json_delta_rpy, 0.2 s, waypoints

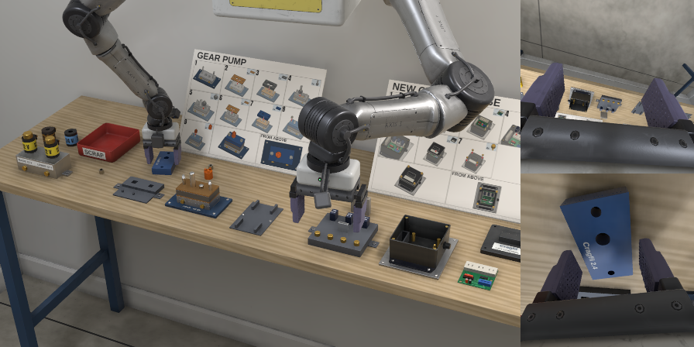R -130 -429 33, 0 0 -100, -20 98 0, 70. L 585 258 414, 0 0 -100, 0 -100 0, 94. Base. Camera 1737 584 1206, -80 -31 -51, -34 94 -4

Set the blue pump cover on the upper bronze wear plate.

{"right": {"position": {"x": 0.0, "y": 0.0, "z": -5.0}, "rotation": {"roll": -0.1, "pitch": 0.0, "yaw": 0.0}}, "left": {"position": {"x": 0.1, "y": -0.1, "z": 0.1}}, "base": {"forward": 0.0, "left": 0.1, "turn_left": 0.0}}
